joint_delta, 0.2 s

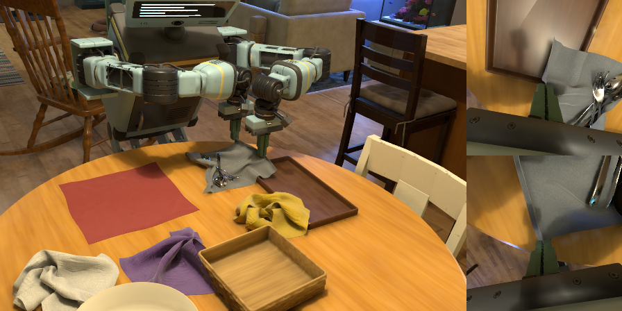R joints 131 -12 -95 99 95 -83 110, 326 142 46, 1 0 -100, -1 -100 0, 2. L joints 130 37 -94 109 94 -88 72, 490 143 61, 0 -1 -100, -1 -100 1, 2. Torso joints 290. Base. Camera 1532 -611 717, -75 47 -47, 51 86 5

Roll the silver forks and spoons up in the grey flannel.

R490494491496491508501501 L492506496504488507499501 B500500500
